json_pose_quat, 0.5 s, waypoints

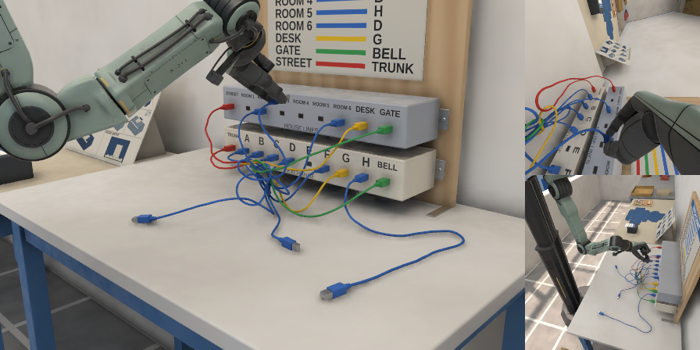R 580 -285 220, 60 -41 -69, 60 80 6, 2, tips 16 39 149, 24 66 150, 8 54 75, -13 51 68. Base. Camera -422 -690 366, 88 38 -27, 39 -92 -2
{"arm": {"position": [0.580, -0.285, 0.220], "rotation": [0.383, 0.303, 0.867, -0.100], "gripper": 0.002, "thumb": [0.016, 0.039, 0.149], "index": [0.024, 0.066, 0.150], "middle": [0.008, 0.054, 0.075], "ring": [-0.013, 0.051, 0.068]}, "base": [0.000, 0.000, 0.000]}

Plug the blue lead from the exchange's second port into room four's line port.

{"arm": {"position": [0.620, -0.289, 0.181], "rotation": [0.417, 0.240, 0.874, -0.067], "gripper": 0.000, "thumb": [0.022, 0.056, 0.144], "index": [0.025, 0.050, 0.143]}}
